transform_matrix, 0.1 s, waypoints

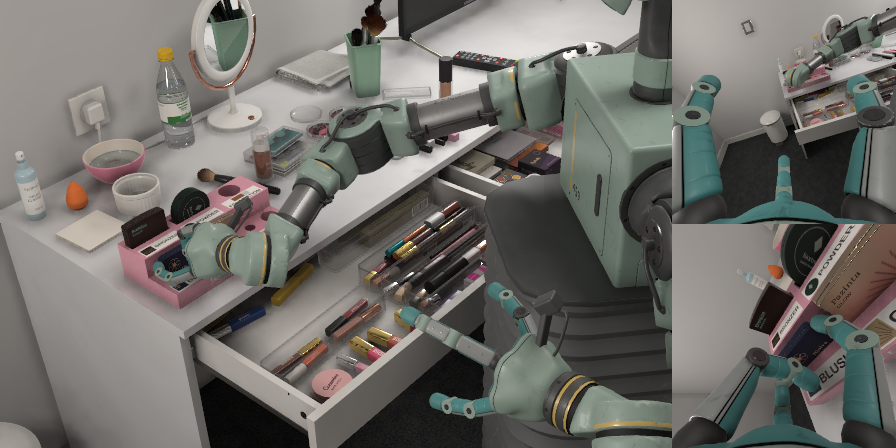R 719 -231 83, 66 -69 -30, -21 21 -95, 61, tips 0 28 103, 39 20 148, -40 19 148. L 344 267 258, 61 -79 -7, -76 -61 22, 142, tips 0 82 147, 71 -41 147, -71 -41 147. Base. Camera 482 1070 953, -2 -83 -55, -100 7 -6
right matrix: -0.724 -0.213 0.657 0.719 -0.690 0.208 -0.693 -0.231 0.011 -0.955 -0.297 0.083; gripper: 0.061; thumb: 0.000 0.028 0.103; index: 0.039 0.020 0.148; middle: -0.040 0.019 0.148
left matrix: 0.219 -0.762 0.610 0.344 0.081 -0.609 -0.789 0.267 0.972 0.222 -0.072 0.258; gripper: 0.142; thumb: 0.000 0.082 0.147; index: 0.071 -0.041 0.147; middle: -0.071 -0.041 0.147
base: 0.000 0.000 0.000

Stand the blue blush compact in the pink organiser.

right matrix: -0.723 -0.212 0.657 0.719 -0.690 0.207 -0.693 -0.230 0.011 -0.955 -0.296 0.071; gripper: 0.047; index: 0.028 0.018 0.147; middle: -0.029 0.017 0.148
left matrix: 0.218 -0.762 0.610 0.345 0.082 -0.608 -0.789 0.267 0.973 0.222 -0.070 0.259
